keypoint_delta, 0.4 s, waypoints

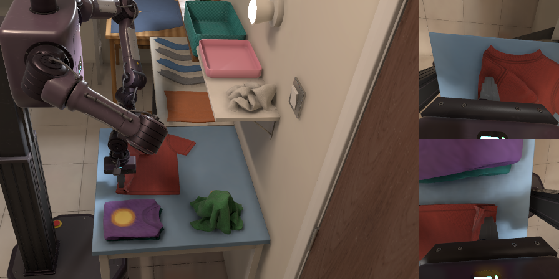R -220 1187 1159, 1 100 0, -99 1 -14, 0. L -232 1187 1428, 1 100 0, 99 -1 14, 0. Base. Camera 1203, 6 63 77, 100 -9 0

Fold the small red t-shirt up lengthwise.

R471501496499501500499500500 L467503496499500500499500500 B500500500
